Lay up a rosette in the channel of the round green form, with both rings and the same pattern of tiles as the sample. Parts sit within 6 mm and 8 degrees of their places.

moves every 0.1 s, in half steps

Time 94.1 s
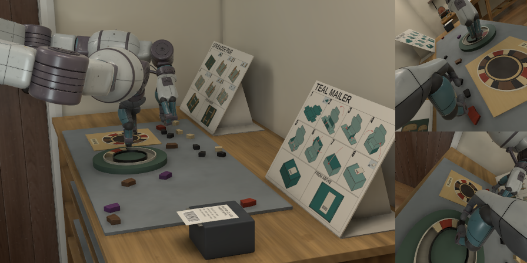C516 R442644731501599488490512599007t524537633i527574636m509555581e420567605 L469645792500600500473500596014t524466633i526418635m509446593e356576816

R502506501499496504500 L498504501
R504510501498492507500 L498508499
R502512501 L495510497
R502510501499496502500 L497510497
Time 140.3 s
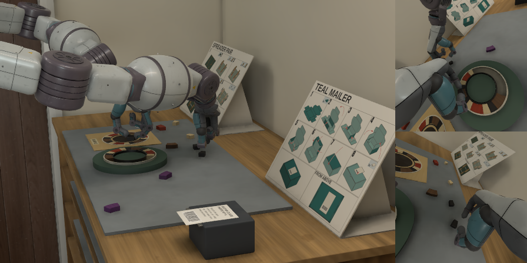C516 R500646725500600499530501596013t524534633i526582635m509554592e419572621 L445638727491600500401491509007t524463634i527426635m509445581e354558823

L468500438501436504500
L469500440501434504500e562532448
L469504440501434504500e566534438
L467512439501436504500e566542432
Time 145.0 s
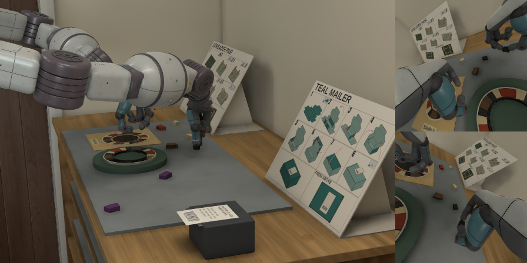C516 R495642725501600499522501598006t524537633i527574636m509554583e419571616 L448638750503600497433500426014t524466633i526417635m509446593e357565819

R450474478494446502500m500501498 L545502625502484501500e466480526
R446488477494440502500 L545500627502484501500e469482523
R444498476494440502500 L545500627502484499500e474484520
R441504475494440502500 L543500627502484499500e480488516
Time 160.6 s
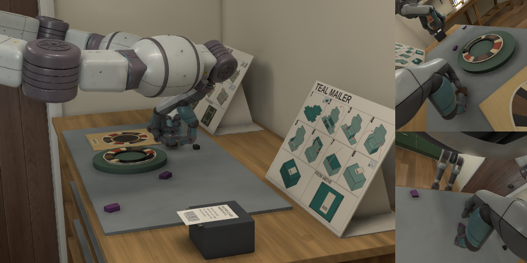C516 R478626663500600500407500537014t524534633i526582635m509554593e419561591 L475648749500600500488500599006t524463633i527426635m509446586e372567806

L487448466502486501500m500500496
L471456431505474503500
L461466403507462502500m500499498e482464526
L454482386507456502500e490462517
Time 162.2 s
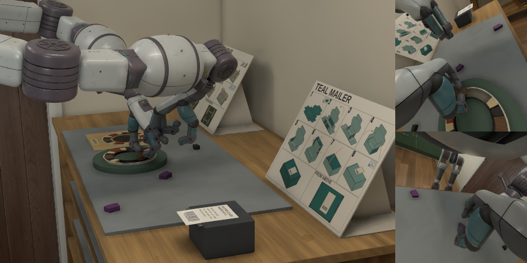C516 R478625663500600500407500537014t524534633i526582635m509554593e419561591 L456643703492599509430488571007t524463633i527426636m509445581e377556805

hold
R498500507500506500500i500501500 L500482500
R495502514500514500500 L501464504
R491506527500526500500 L505446517
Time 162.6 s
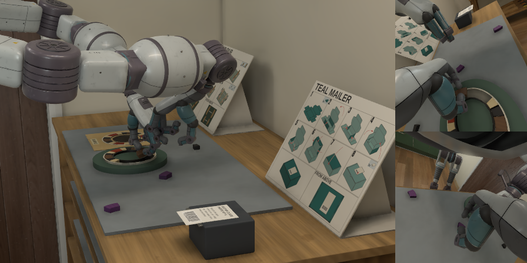C516 R478626665500600500409500541014t524534633i526583635m509554593e418562591 L456640703492599509430488571007t524463633i527426636m509445581e376555806

R487508537500536500500 L508444537498500499500
R483510544500542500500 L514456573e461474540
R484508546502544499500 L521472606495500497500t501496498e447482550
R484506546502544499500e489512468 L526482626495500497500e440488552
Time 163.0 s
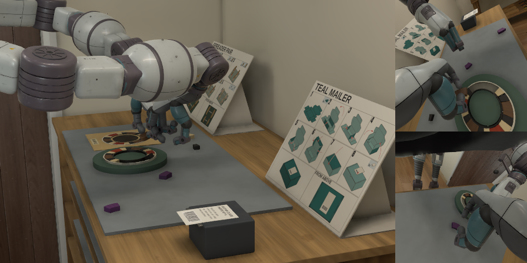C516 R475627672500600499423501564014t524534633i526583635m509554593e417565587 L459631715494600507430490571007t524463633i527426636m509445581e369550813

R483510544502544501500e489514468 L525488628495500495500e440496548
R484508546502544499500e488512470 L526484626495500495500e443496541
R485508544502544499500e486512471 L526484626495500495500e447498535
R483508544504544499500e486512473 L526488624495500497500e454500529
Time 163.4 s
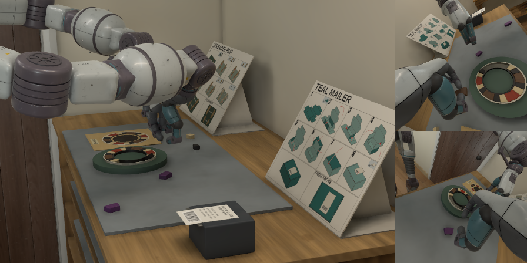C516 R472629681500600498446501584014t524534633i526583635m509554593e415567582 L464628741497600503430495571007t525463633i527426636m509445581e358549822

R483508544504544501500e489512474 L525492622497500497500e461504523
R483510544502544499500 L523490606497500497500e468504519
R485508544502544499500 L517488585497500497500e477502515
R484508546502544499500 L512488557
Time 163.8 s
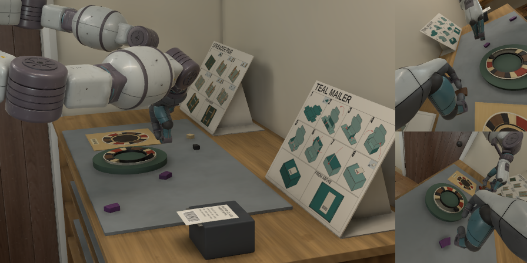C516 R469631690500600499473501596014t524534633i526583635m509554593e413569578 L469626762499600500430499572007t525463633i527426636m509445581e351550826

R483506544502544499500 L508490535
R483508544502544499500 L504496515
R485512544502544499500
R484520546502544499500
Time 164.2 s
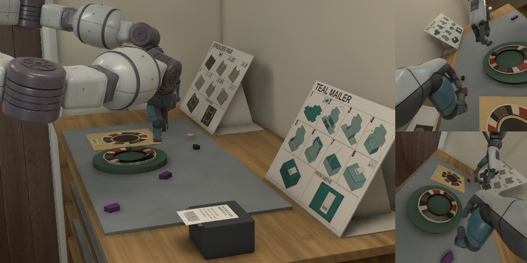C516 R466633699499600499504501600014t524534633i526583635m509554593e413569576 L470625767499600500430499572007t525463633i527426636m509445581e350550826

R483530544501544498500e502498506
R485534537501538498500
R490528530501530498500
R491524521502520499500
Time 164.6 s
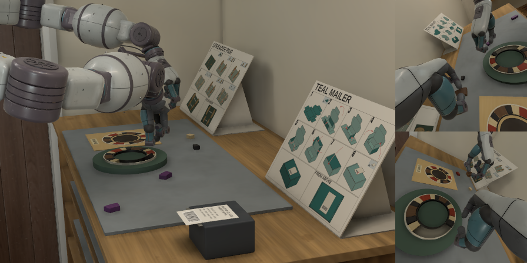C516 R463638707500600500530501595014t524534633i526583635m509554593e413569578 L470625767499600500430499572007t525463633i527426636m509445581e350550826

R495518514502512499500
hold
R499502502
hold
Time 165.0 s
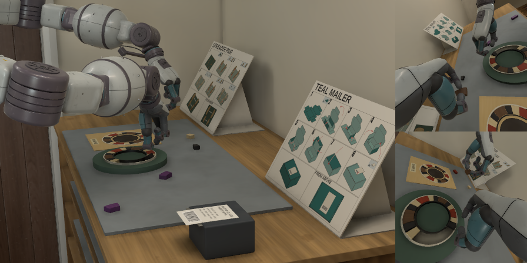C516 R463641708500600500535500594014t524534633i526583635m509554593e413571579 L470625767499600500430499572007t525463633i527426636m509445581e350550826

hold
R491512498500508500500
R485526498500514500500
R483532498498514501500
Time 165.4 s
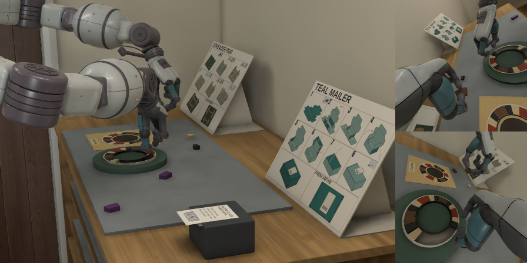C516 R461643708500600500539500592014t524534633i526583635m509554593e412572578 L470625767499600500430499572007t525463633i527426636m509445581e350550826

R489526499499510498500
R494518502499506498500 L500498500
R496514499
R500508500
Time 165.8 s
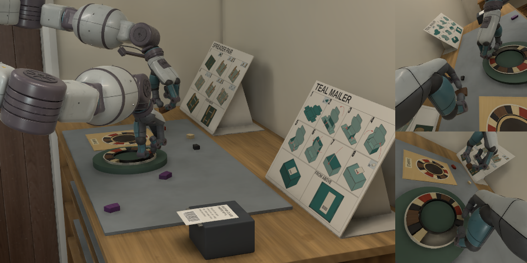C516 R459647708500600500544500590014t524534633i526583635m509554593e411575578 L470625767499600500430499572007t525463633i527426636m509445581e350550826

hold
hold
hold
Rt500502500i500498500
R500500500501500502500t500505500i500495500
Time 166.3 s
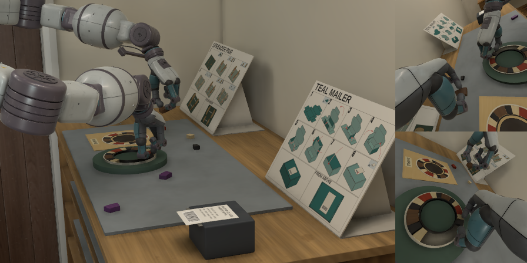C516 R459647708500600500544500590013t524535633i526582635m509554593e411575578 L470625767499600500430499572007t525463633i527426636m509445581e350550826

Re502492499
R500500500i501495500
Ri501495500
Ri500495500
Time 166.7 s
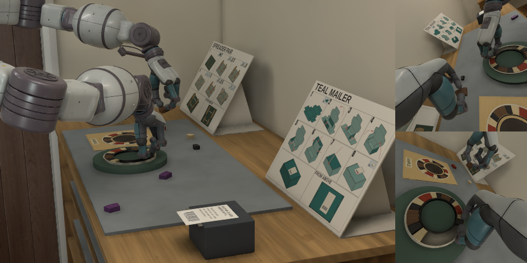C516 R459648708500600500544500590005t524539633i527576635m509554593e411574578 L470625767499600500430499572007t525463633i527426636m509445581e350550826

Rt500501500i500495500
Rt501503500i499500500
Rt500500499i500499499
R500498500t501502499i501498499m500500497
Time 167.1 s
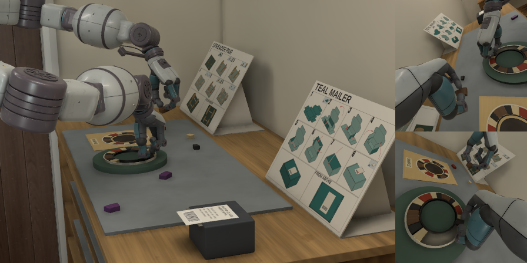C516 R459647708500600500544500590004t524540633i527574635m509554593e411574578 L470625767499600500430499572007t525463633i527426636m509445581e350550826

R500494500t500501499m500499496
R502486499t500503499i500496499
R516474498i500497499m500500496
R538466494m500500496
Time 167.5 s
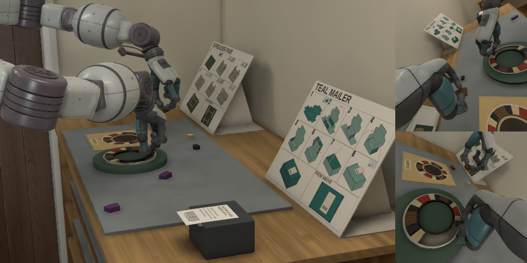C516 R461644708500600500544500590003t524540633i527573635m509554588e412573578 L470625767499600500430499572007t525463633i527426636m509445581e350550826

R576484489t500502499m500500496
R602512484m500501497
R603530484m500501499e511506539
R587528486e509506533
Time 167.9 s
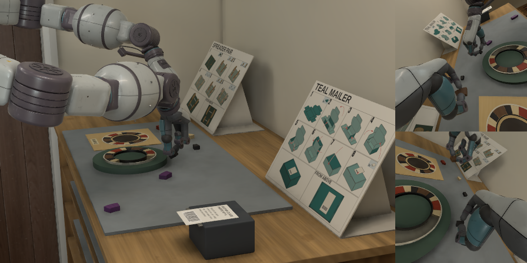C516 R480646705499600500543501590004t524539633i527573635m509555584e414572584 L470625767499600500430499572007t525463633i527426636m509445581e350550826

R558520492t501503499e505506526
R533516493e502508516
R513508496t501504499i501497499m500500499
Rt500503499i500498499
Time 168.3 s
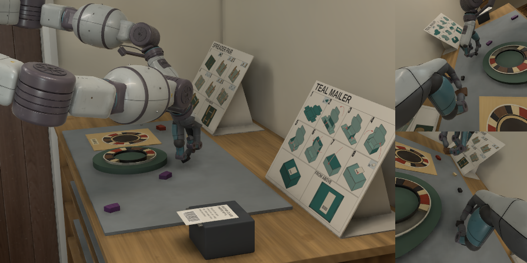C516 R486648704499600500544500590004t524540633i527573635m509555584e415573588 L470625767499600500430499572007t525463633i527426636m509445581e350550826

R500502500
Rm500500501
hold
R500504500499500498500
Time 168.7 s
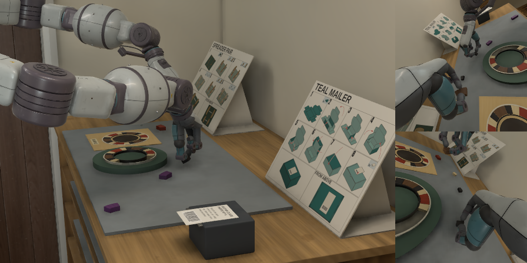C516 R486648704499600500544500590004t524540633i527573635m509555585e414573588 L470625767499600500430499572007t525463633i527426636m509445581e350550826

R500508500
R500512500
R501510502
R502508499
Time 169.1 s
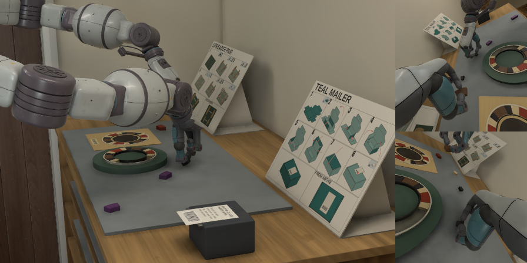C516 R486650704500600500544500590004t524540633i527573635m509555585e414574588 L470625767499600500430499572007t525463633i527426636m509445581e350550826

R506506498
R509508495500502500500
R507508496
R505508496
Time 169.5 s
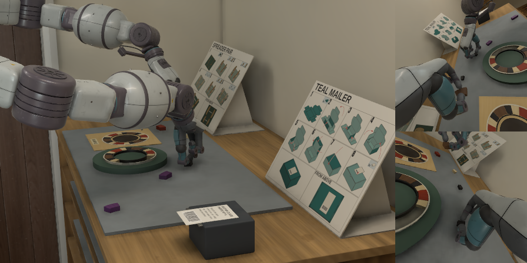C516 R488652703500600500544500590003t524540633i527573635m509555585e414575589 L470625767499600500430499572007t525463633i527426636m509445581e350550826

hold
hold
hold
Rt500501500i500499500
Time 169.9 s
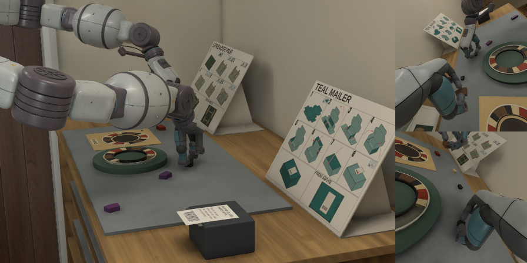C516 R488652703500600500544500590003t524540633i527573635m509555585e414575589 L470625767499600500430499572007t525463633i527426636m509445581e350550826

R500502500t500500499i500499500
Rt500499500i500501500
R500500500
R500484500t500498501i500502500
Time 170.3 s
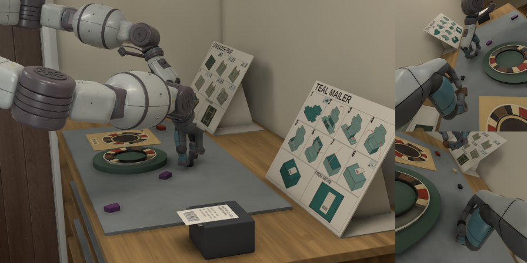C516 R488653703500600500544500590004t524540633i527573635m509555585e414575589 L470625767499600500430499572007t525463633i527426636m509445581e350550826

R500466500t500497500i499505500m500500502
R500450500500508500500t500494501i499508500m500500505
R498450499500520500500t500495500i499507500m500500506
R498462499500538500500t500497500m500500505e503472481
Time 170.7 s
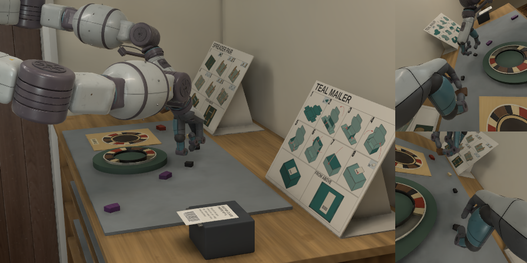C516 R488643703500600500552500585013t524534633i526581635m509555590e415571586 L470625767499600500430499572007t525463633i527426636m509445581e350550826

R496480499500552500500m500500503e500484485
R496492499500560500500t501500500e498498494
R495500497500562500500m500500501e496514501
R495502497500564500500
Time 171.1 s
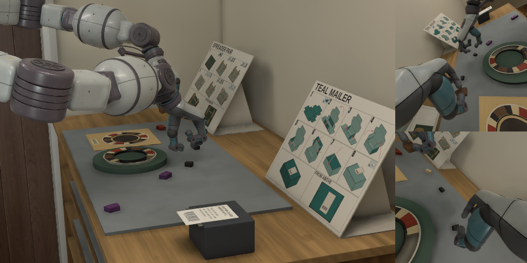C516 R487642703500600500582500557013t524534633i526582635m509554592e415570585 L470625767499600500430499572007t525463633i527426636m509445581e350550826

R495502497500564500500
R495500497499562498500e499518527
R495500497499562498500
R496500499500564500500
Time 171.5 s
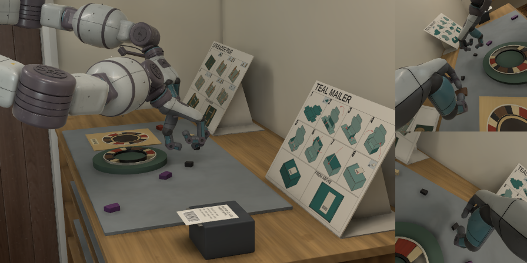C516 R486641702501600501598499517013t524534633i526582635m509555592e414574589 L470625767499600500430499572007t525463633i527426636m509445581e350549826

R496504499498564501500e506518550
R495504497498564501500
R495504497498562501500
R495510497498554501500
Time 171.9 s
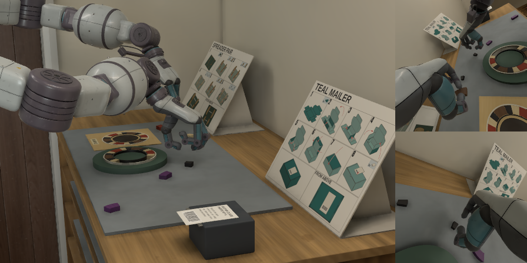C516 R485642702500600502597500474013t524534633i526582635m509555592e415579599 L470625767499600500430499572007t525463633i527426636m509445581e350550826

R496520499498542501500e501514549
R496522499498528501500
R498518499498518501500
hold
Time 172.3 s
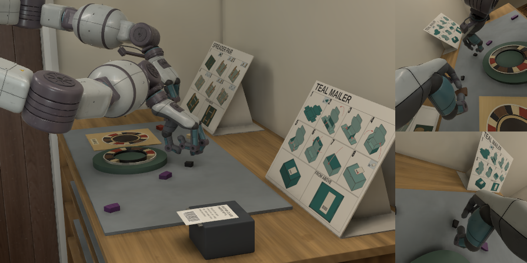C516 R485645701501600501590500457013t524534633i526582635m509555592e415581606 L470625767499600500430499572007t525463633i527426636m509445581e350550826

R500504500498504501500
hold
hold
hold
